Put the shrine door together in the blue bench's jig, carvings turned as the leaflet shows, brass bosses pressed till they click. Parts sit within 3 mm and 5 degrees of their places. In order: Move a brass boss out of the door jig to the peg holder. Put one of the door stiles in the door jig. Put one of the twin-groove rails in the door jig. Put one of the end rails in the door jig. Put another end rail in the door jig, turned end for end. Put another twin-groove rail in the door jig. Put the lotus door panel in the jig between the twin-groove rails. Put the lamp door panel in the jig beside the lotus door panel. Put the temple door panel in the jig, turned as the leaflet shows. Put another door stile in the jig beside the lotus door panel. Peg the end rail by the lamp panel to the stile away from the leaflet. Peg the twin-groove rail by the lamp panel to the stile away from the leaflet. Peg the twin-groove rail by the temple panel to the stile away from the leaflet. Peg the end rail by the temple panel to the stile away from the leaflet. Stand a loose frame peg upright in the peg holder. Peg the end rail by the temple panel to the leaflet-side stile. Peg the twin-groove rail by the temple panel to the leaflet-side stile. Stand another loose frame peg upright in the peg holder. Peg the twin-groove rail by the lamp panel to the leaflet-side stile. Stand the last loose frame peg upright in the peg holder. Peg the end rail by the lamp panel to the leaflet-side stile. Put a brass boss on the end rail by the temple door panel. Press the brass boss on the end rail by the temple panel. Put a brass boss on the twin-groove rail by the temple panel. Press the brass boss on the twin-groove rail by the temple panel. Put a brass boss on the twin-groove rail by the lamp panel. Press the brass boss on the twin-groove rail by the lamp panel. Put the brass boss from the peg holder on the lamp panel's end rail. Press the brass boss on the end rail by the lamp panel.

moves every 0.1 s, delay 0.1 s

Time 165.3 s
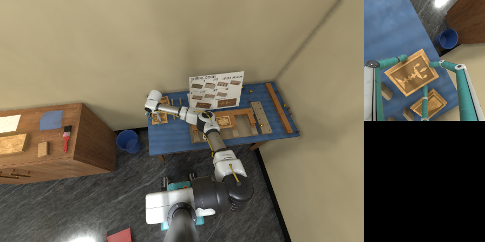C564 R446776388485599498439492579082t500441699i516511696m445534699e534690340

R524454494i488493496
R542465490
R557480487
R565491486
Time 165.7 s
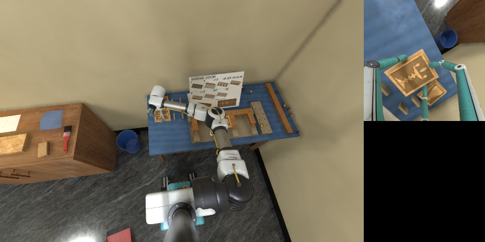C564 R458764385484599499439492579083t500441699i516511696m445534699e551686343

R567496486i489493497m532465495e568499492
R567498486e566497489
R567499486i490494497
R566499485
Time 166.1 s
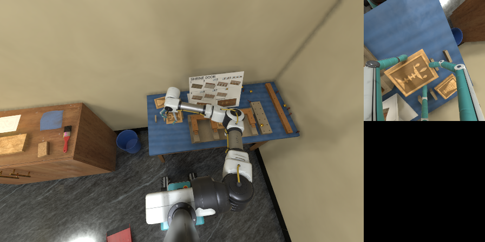C564 R481763381484599499439491579083t500441699i516511696m444534699e573686339

R566499485
R566499485
R567499486t499529498i492494497m531464495
R567498486e555488470
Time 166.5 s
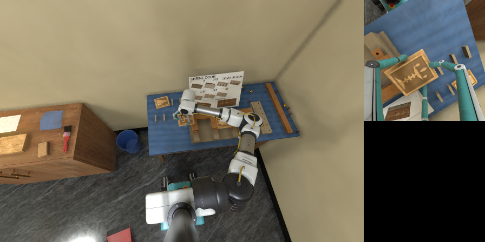C564 R504763377484599498439492579083t500441699i516511696m444534699e594685331

R566499486e553486468
R566498486
R566499486t499529498i493495498
R566498486
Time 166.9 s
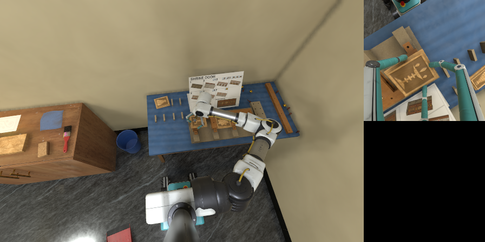C564 R526763373484599498439492579083t500441699i516511696m444533700e611680320

R566499485
R567499485t499529498i494496498
R567498486
R567498486
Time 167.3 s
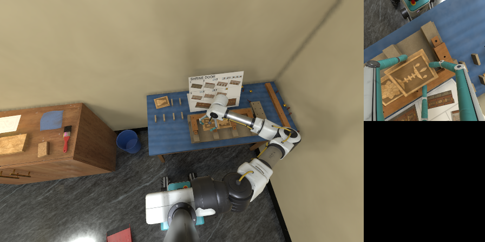C564 R549763369484599498439492579083t500441699i516511696m444533700e625675306

R567498486
R566498486t499529498i495496498
R566498485t499529498
R566499486t499529498
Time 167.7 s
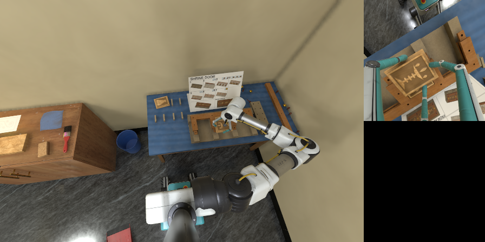C564 R569763365484599498439492579083t500441699i516511696m444533700e632670295

R567499486t499529498i496496499
R567499486t499529498
R564501486t499529498
R560504487t499529498i496496498
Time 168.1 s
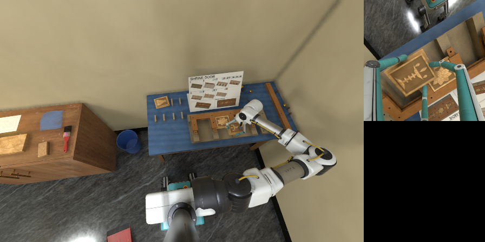C564 R595764360484599498439492579083t500441699i516511696m444533700e639662281

R549509488t498529498
R534514491t498529498
R518514494t498529498
Rt498529498i497496499
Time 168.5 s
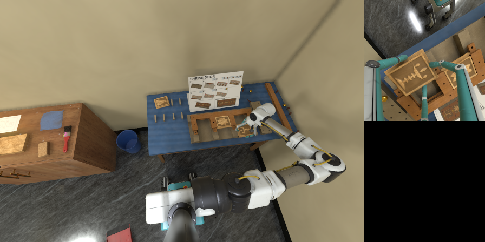C564 R609768357484599498439492579083t500441699i517511696m444533700e640660276

Rt498529498
R500499499t498529498
Rt498529498
Rt498529498
Rt498529498
Rt498529498
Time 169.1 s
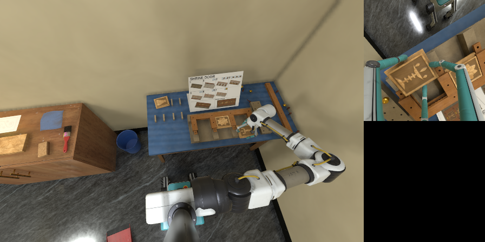C564 R609769357485599498439492579083t500441699i517511696m444533700e640660276

Rt498529498
Rt498529498
Rt498529498
Rt498529498
Rt498529498
Rt498529498
R499499499t498529498
R499502500501500501500t498529498
R500506500502500501500t498529498
R500509500t498529498
R500509499t498529498
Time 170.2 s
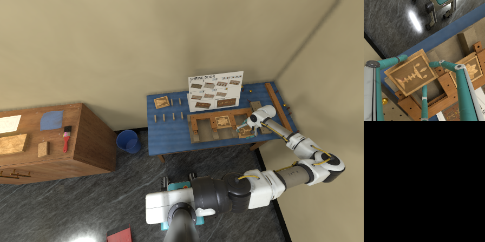C564 R610771358483599499439491579083t500441699i517511696m444533700e640660276

Rt498529498
R499502500t498529498
R498499502t498529498
R498498505t498529498
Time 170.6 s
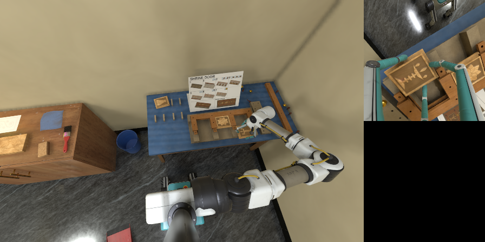C564 R610773358483599499439490579083t500441699i517511696m444533700e640661277

R498498508t498529498
R498498508t498529498
R498498505t498529498
Rt498529498
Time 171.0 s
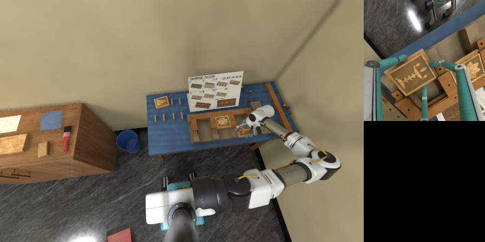C564 R609773361483599499439490579083t500441699i517511696m444533700e639662279

Rt498529498
R499498499t498529498
Rt498529498m531465495
Rt498529498
R498498501t498529498
R498498506t498529498
R498498510500500501500t498529498
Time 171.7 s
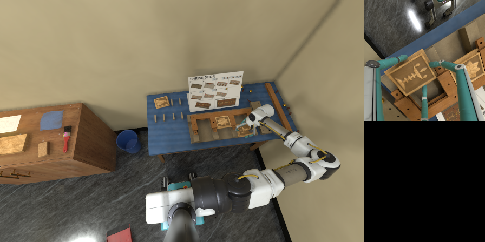C564 R609773361483599499439490579083t500441699i517511696m444533700e639663280

R499497513500500504500t498529498e496503513
R499497513499499507500t498529498
R500496513499500508500t498529498
R500497510499500507500t499515500i498498500m517484500
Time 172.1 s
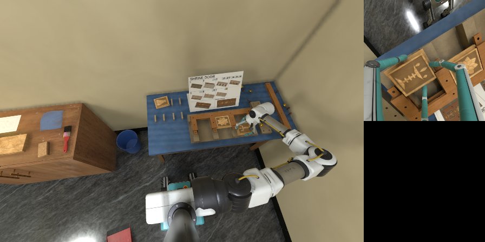C564 R609773366478598498440488579083t500441699i517511696m444533700e637664284

Rt500499500i500501500m501500500
R499498501500500502500m499500500
Rt500498500i501502500m498499500
Rt500499500i502502500m498500500
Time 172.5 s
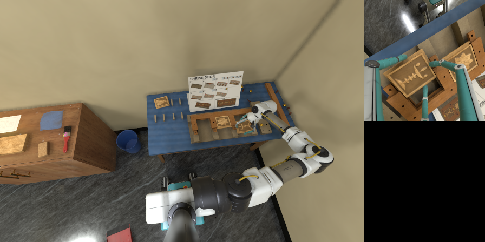C564 R609772368473596498440485579087t500439699i517511696m443536699e637665285

Rt500498500i503502500m498500500
Rt500493500i513507501m492503500
Rt500487500i524513502m488505500
Rt500488500i530516502m488506500
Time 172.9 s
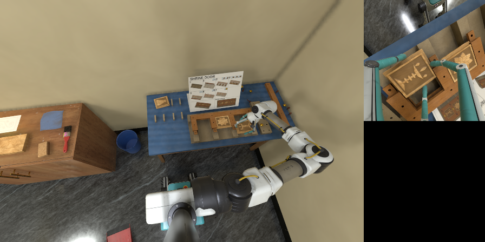C564 R608773368473596498440485579102t500433699i527517697m437537700e637665285

Rt500495501i526514502m494503500
Rt500501501i519510501m499500500
Rt500504500m503498500
R499498499t500504500m504498500
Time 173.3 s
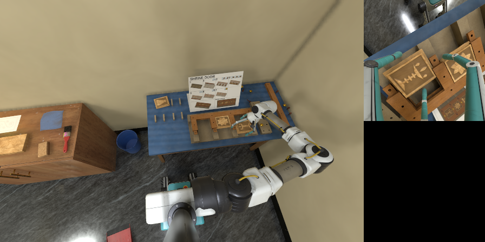C564 R608773368473596498440485579137t500425700i559534700m429541700e637665285

Rm504498500
Rm504498500
Rm504498500
Rm504498500
Rm503498500
R499496497505500501500
R500492493513500504500m501499500
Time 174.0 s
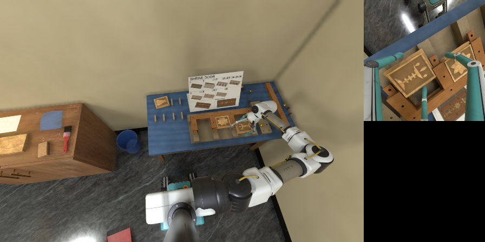C564 R608772368473596498440485579130t500429700i561535700m437536700e637664284

R502489492517500505500
R503489496514499505500
R502492506509500503500
R500496516
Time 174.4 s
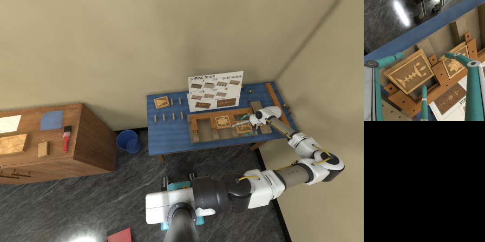C564 R609769368468594513441470575129t500429700i561535700m438536699e640659276

R497498521
R496498523
R496498522
R496498521
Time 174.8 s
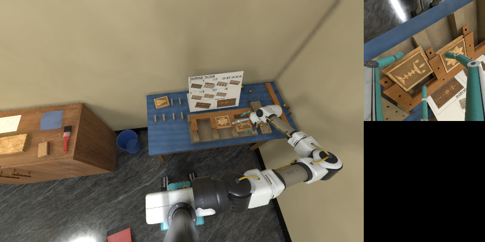C564 R608769375467593515442467574130t500428700i561535700m438536699e638662281

R496498518
R497498516
R496498513
R497498512
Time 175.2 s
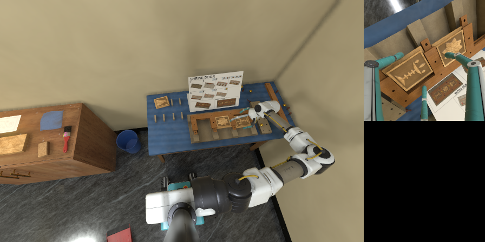C564 R608769382467593515442468575130t500428700i561535700m438536699e636665286

R497498509
R499498504
R499498499
R499498497t500502500
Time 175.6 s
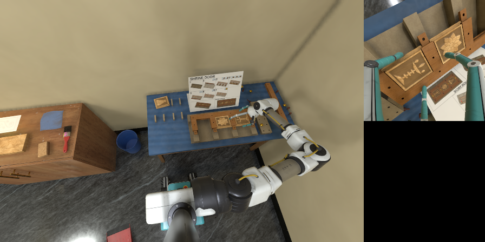C564 R607769384467593515442468575130t500427700i561535700m438536699e636666287

Rt500503500
hold
hold
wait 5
R499491495
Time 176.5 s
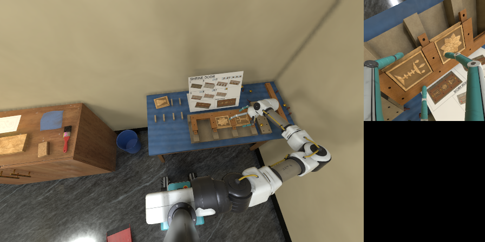C564 R607769384467593515442467575129t500429699i561535700m438536699e636666287

R500482492i499499500m502499500
R500471492t500501500i497498499m504498500
R499463492t500499500m504498500
R497458486i496498500m504497500
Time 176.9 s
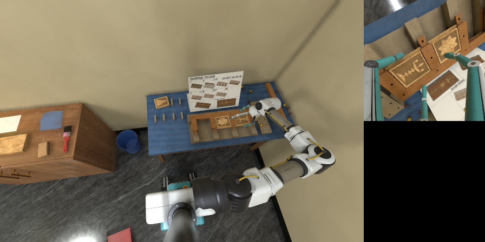C564 R607761382468593516442467575124t500430699i558533699m441534699e638662283

R494457475i496498500m504497500
R492467459t500503500i496498500
R489481446t500514500i485492500m514492500
R487492440t500504500i499500500m502500500
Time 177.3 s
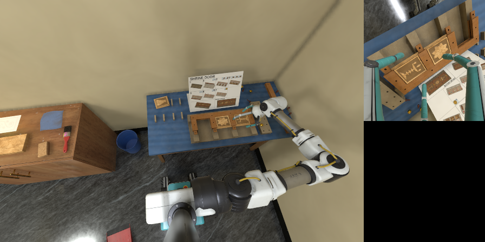C564 R605750371468593516442467575110t500435700i551529699m448530699e641655271

R487497440t500501500i501501500m500501500
R489498450t500499500i507504500m494504500e503482463
R492499463e501488474
R495499479e500494486
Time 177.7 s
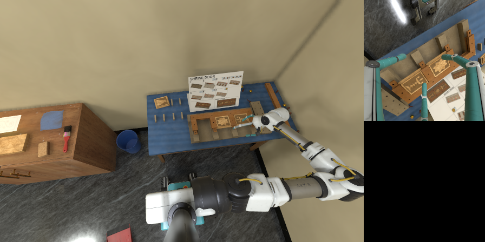C564 R602749354468593516442467574111t500437700i553531699m447531700e643647258

Re500497495
hold
hold
hold
